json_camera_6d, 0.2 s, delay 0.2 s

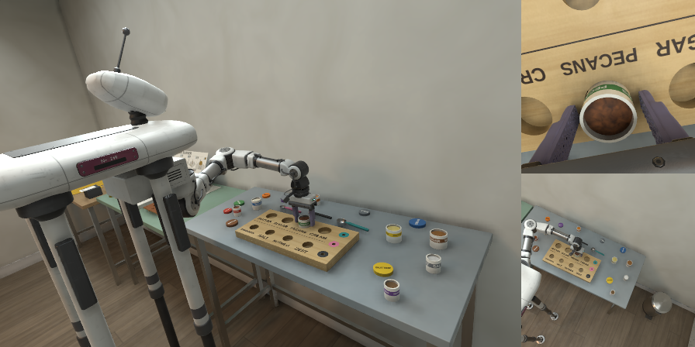R 183 198 1239, 16 94 30, -73 -10 68, 68. Base. Camera 649, -16 -94 -31
{"arm": {"position": [0.183, 0.198, 1.239], "rotation": [-0.671, 0.323, -0.668, -0.725, -0.096, 0.682], "gripper": 0.068}, "base": [0.000, 0.000, 0.000]}

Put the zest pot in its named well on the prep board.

{"arm": {"position": [0.182, 0.159, 1.241], "rotation": [-0.670, 0.323, -0.668, -0.725, -0.096, 0.682], "gripper": 0.056}, "base": [0.000, 0.000, 0.000]}
